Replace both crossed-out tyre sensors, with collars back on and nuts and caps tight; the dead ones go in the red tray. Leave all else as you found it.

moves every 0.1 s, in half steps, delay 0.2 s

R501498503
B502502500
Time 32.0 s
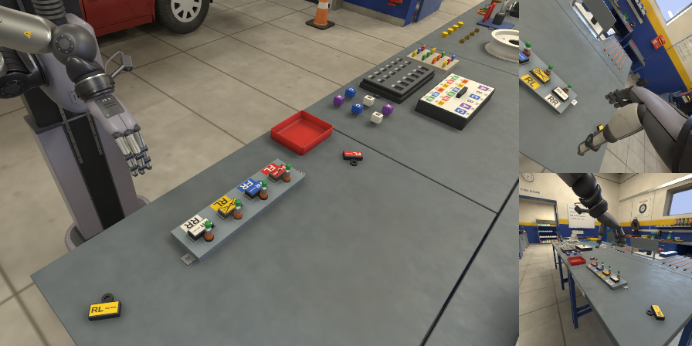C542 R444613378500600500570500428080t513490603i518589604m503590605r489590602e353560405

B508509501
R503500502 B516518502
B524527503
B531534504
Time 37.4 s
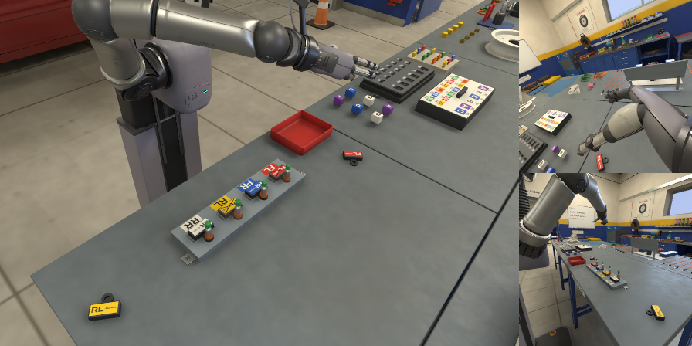C542 R553581424562530573575508434080t513489603i520589604m505590605r492534556e434560408

R520468446556552490500e504504498
R514490441556554500500e504504498
R507512437556556510500e508506496
R503526429564560517500e509506497
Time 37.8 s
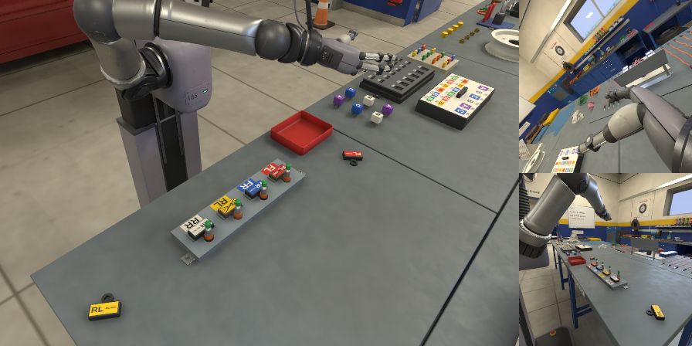C542 R558574414583501556554527420080t513489603i520589604m505590605r492534556e435561408

R496538425569564523500e514506497
R486552432575562529500e516506499
R476568450574558536500e516504499
R471580461584562540500e526506498
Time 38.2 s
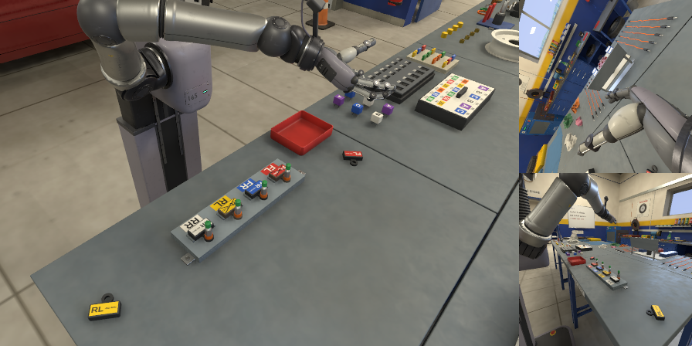C542 R558579400598497521518564425080t513489603i520589604m505590605r492534556e437562407

R469590464598580541500e542512499
R465598473610594541500e557518502
R457596495609600543500e561524503
R450586524603596548500e561526503
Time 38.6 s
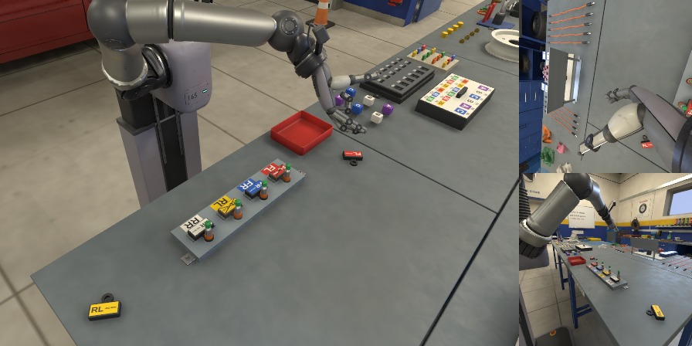C542 R551598391594525475471594484080t513489603i520589604m505590605r492534556e443564407

R444572549595588553500
R444554568585576556500
R447536578577564558500
R449518581568552556500
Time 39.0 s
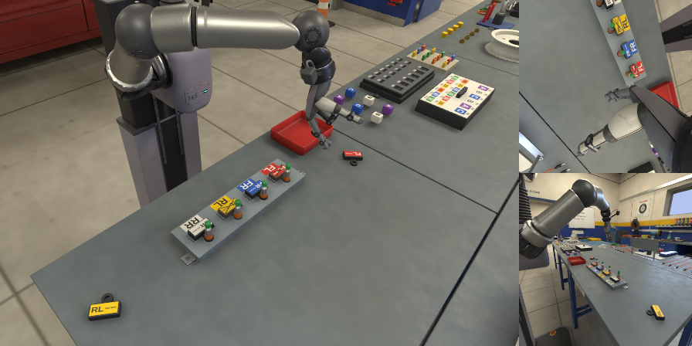C542 R540612398560570461454570555080t513489603i520589604m505590605r492534556e453568407

R454504578560542553500
R457492570553534551500
R463484562543526547500
R468480551538518540500
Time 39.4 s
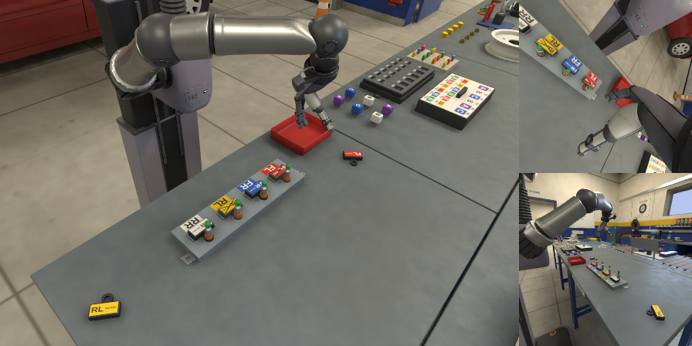C542 R531613412525595480456530585080t513489603i520589604m505590605r492534556e460572409

R472482541530512535500
R479482531524508529500
R484486523517506521500
R490488515511502512500
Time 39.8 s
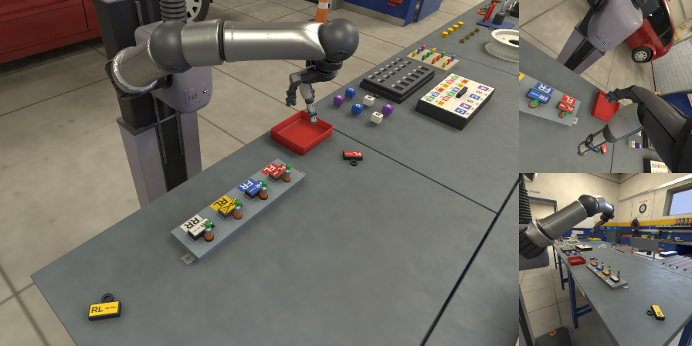C542 R526611419506600495459507591080t513489603i520589604m505590605r492534556e464575409

R494494508505502506500
hold
hold
hold
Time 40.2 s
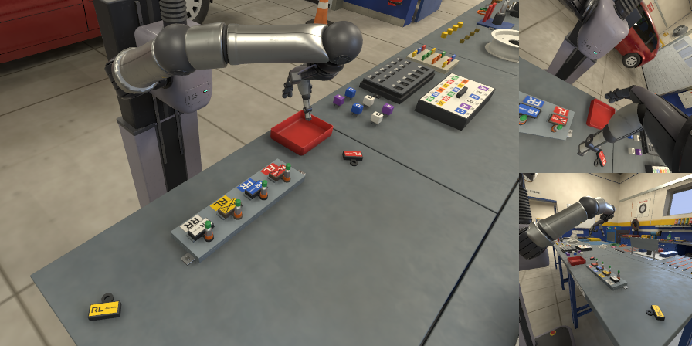C542 R525610421500600500461500592080t513489603i520589604m505590605r492534556e465576410

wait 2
R498498503
hold
R499496504
R499498504
hold
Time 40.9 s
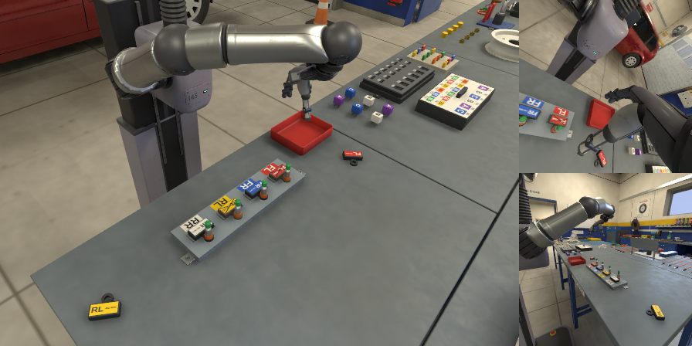C542 R525609421500600500461500592080t513489603i520589604m505590605r492534556e465576410

hold
R499510502500512500500t500501501i500497501m500498500e488510482
R499524502500526500500t500510501i500487501m500490500e477518467
R499536502500538500500t500513501i500486501m500488500e467526453
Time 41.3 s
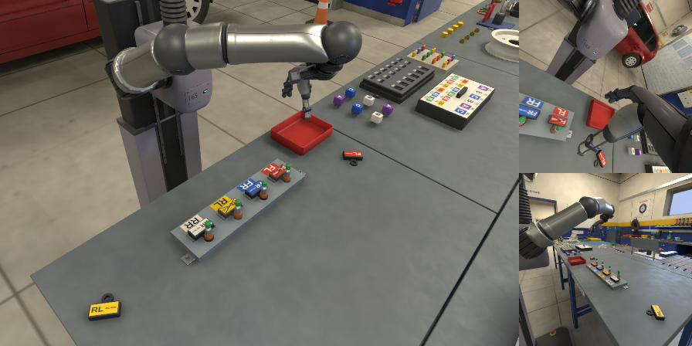C542 R525610421500600500462500593080t513489603i520589604m505589605r492534556e465576409

R499540502500544500500t500512501i500488500m500488500e462530450
R499542502500548500500i500490500m500488500e457534449
R499544502500552500500t500503499i500489500m500488500e456538451
R499546502500552500500t500503498i500489500m500488500e457540453
